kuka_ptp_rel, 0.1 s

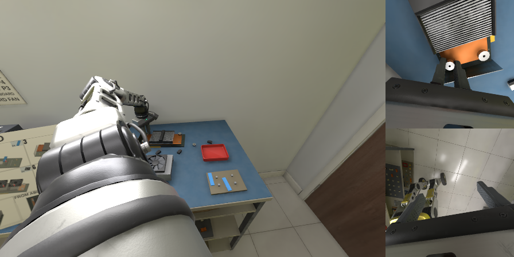R joints 51 87 -21 128 -72 115 -137, 280 -356 1143, 0 0 -100, 0 -100 0, 110. L joints 8 92 -55 45 -51 61 -121, 188 745 882, 0 0 -100, -90 -44 0, 18. Torso joints 470. Base. Head 57 36. Camera 87 74 1360, 44 68 -58, 84 -54 0

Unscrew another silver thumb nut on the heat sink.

L: PTP_REL {A1 -0.28, A2 -0.06, A3 0.36, A4 -0.12, A5 -0.04, A6 0.12, A7 11.42}
L: GRIP(0.0)
